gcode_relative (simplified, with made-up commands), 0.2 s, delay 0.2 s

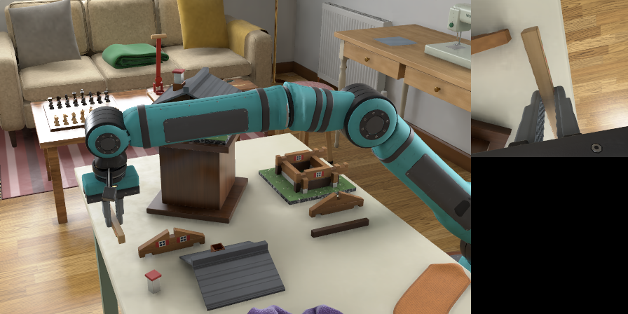R 1041 34 65, 3 -15 -99, 97 25 -1, 13. Base. Camera 945 1125 713, -14 -89 -42, -99 16 0

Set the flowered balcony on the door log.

G91 G1 X-44.7 Y30.7 Z8.6 A0.1 B0.0 C-1.9 S0.2
